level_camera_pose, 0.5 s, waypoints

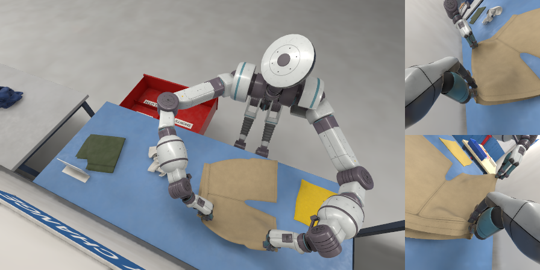R -14 1107 212, -5 98 -21, 93 -3 -36, 0, tips 22 52 151, 31 71 154, 6 70 154. L 306 1022 60, -5 97 -22, 97 0 -22, 0, tips 24 -53 151, 31 -70 155, 6 -62 151. Base. Camera 2011, -1 84 54, 100 2 0
R496777303495598479593497464000t500500500i500500500m500500500 L576755265495597478597500478000t500500500i500500500m500500500 B500500500

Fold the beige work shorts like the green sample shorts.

R497772307493595469593495464000t503519492i499485494m500493496 L579744277493595469597500477000t501480491i498519492
